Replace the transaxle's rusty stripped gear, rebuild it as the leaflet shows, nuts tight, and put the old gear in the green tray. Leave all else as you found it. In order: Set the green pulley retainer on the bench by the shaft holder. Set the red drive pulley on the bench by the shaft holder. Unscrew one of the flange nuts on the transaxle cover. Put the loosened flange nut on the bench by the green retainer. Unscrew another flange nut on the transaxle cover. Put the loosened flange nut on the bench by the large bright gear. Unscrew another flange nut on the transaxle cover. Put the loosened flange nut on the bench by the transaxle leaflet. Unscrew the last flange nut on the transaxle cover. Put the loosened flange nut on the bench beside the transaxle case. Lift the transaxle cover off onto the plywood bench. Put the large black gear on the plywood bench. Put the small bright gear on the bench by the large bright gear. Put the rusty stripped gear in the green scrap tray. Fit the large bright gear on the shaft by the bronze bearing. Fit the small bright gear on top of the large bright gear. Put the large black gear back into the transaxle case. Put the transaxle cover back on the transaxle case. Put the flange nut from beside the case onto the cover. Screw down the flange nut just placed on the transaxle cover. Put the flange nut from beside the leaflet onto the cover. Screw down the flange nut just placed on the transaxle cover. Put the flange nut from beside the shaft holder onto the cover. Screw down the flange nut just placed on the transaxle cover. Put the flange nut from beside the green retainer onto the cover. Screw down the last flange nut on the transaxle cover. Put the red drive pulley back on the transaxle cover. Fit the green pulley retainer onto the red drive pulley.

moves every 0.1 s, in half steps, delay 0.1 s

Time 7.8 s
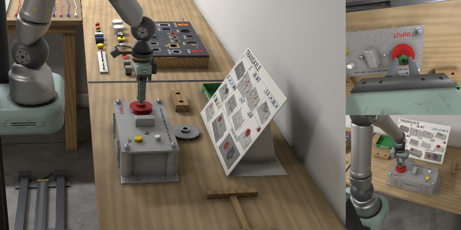C527 R484702675500600500485500599026e422578677

hold
hold
hold
R500500500
R500498502
R504494516
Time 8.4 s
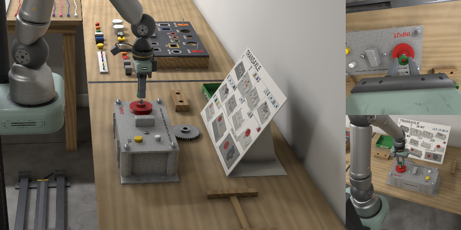C527 R484701675500600500484500599026e420578677

R506494532
R512508555
R517526574
R517536584
R516542587
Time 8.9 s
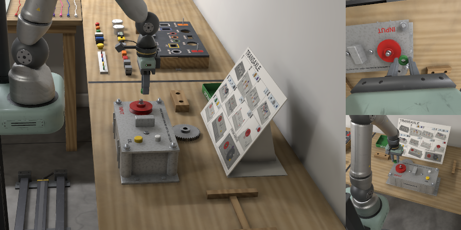C527 R487704689500600499484501599026e424579680

R517544584
R519546582
R517546582
R517546584
R517548582
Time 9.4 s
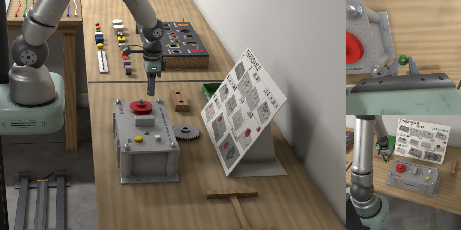C527 R492716712500600499484501599026e439586688

R516550580
R516552579
R514554573
R510552555
R506544533
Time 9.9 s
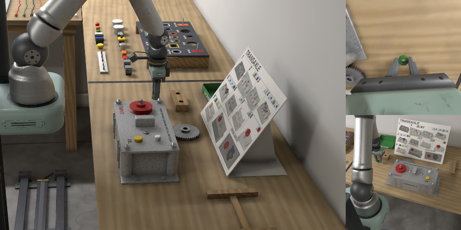C527 R496731734500600499484501599026e452597703

R504530516
R501520504
R500512500
R500506500502500500518
R500502500
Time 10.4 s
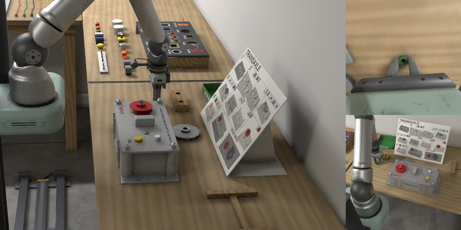C527 R497738737501600500484500599026e457603708

R500500500500500500500
R500500500
hold
hold
hold
